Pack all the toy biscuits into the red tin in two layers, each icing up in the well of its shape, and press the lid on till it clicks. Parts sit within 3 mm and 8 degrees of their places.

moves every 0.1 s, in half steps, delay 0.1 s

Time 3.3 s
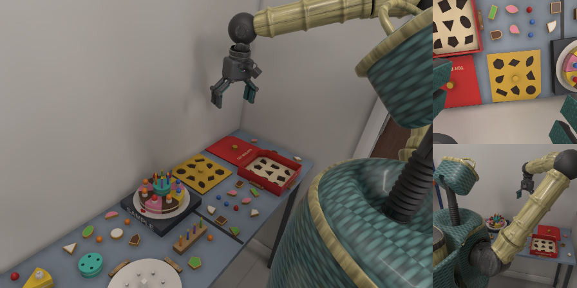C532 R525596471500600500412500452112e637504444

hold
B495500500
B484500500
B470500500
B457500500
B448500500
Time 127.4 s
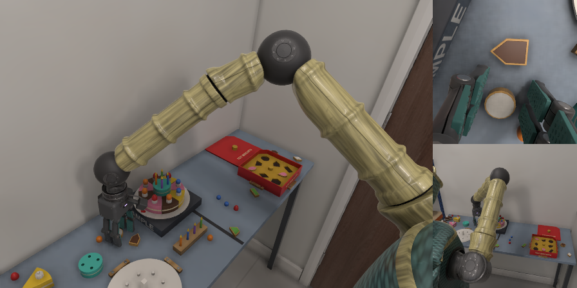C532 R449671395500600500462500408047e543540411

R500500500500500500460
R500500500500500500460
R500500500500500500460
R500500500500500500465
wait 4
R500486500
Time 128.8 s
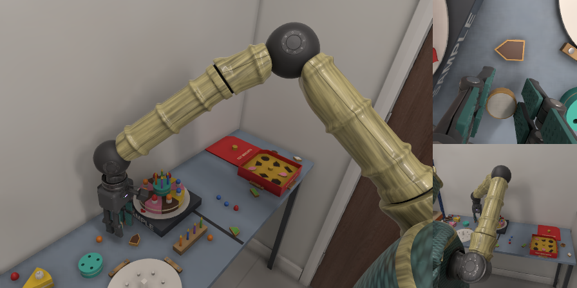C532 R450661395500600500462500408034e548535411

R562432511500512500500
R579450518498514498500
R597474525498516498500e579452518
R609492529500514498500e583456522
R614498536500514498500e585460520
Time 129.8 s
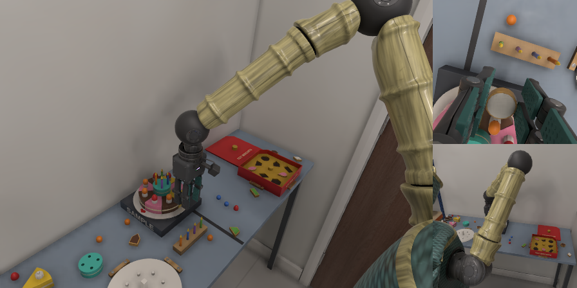C532 R498645410499600500440499420034e591510418

R595500561500516498500e583488516
R593500565500516498500e583492516
R591500569502516498500e581496516
R587500570502514498500
R582500576500514498500
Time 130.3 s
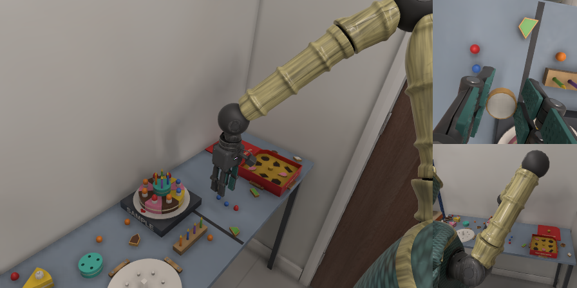C532 R524645427499600499428499430034e615507423

R580500580500516498500e573506514
R576500586502516498500e571510515
R574498590502516498500e567514515
R570498594502516498500e563516515
R567500597502514498500e557520515
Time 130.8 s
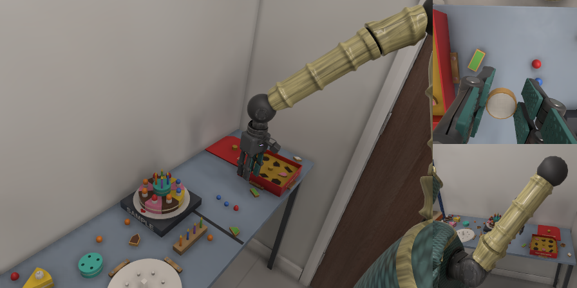C532 R546645449499600499419499441034e636510428

R561500603502514498500e549522516
R559504605502516498500e541524520
R555512609502516498500e531528524
R553522609502516498500e521534529
R545536604502516498500e508538534
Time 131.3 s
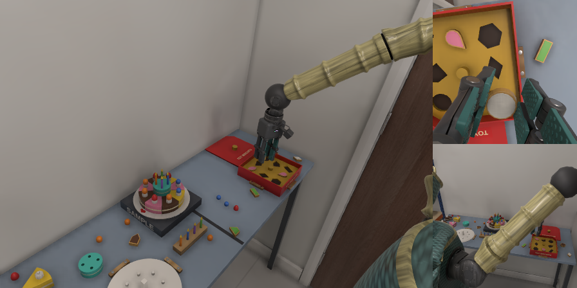C532 R563646476499600499412499453034e650517434

R535546594502514500500
R526548575502514500500
R519542557502512500500
R512530535502508498500
R505518518
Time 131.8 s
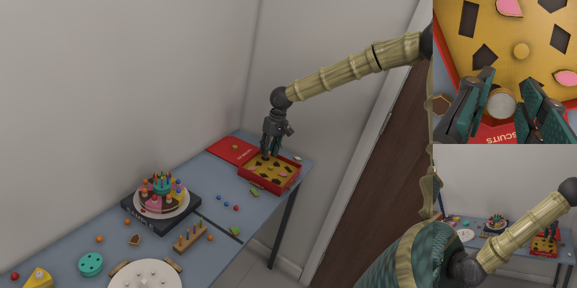C532 R572658498499600499406499465034e651527443

R502508506
R500500502
hold
hold
hold
hold
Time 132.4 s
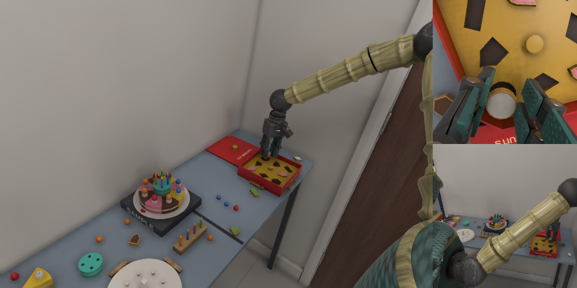C532 R573660501500600500406500467034e649529444

R498510500
R498520500502502502500e500512508
R498522500
R500518498
R500512498
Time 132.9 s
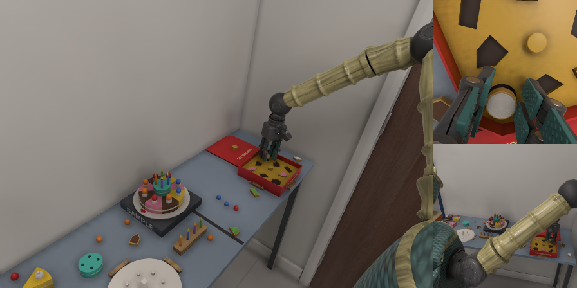C532 R572664501499600500405499468034e649530446

R500508498
R500506498
R500504498
R498502500
hold
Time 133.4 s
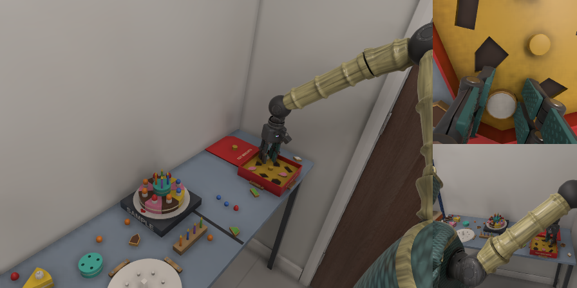C532 R573666501499600500405499468034e648531447

hold
hold
R500500498500500500510
hold
hold
hold
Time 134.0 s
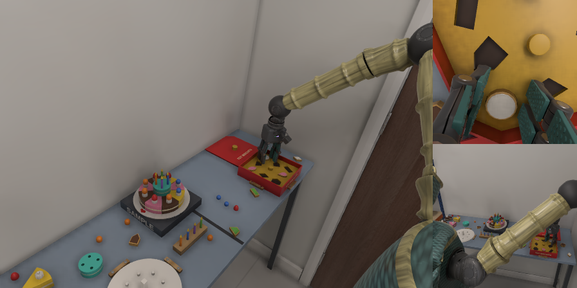C532 R573667501499600500405499468044e647531447

R498498498
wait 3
R500486498
R500470498500500498500
R498446496e517480483
R496428492500502500500
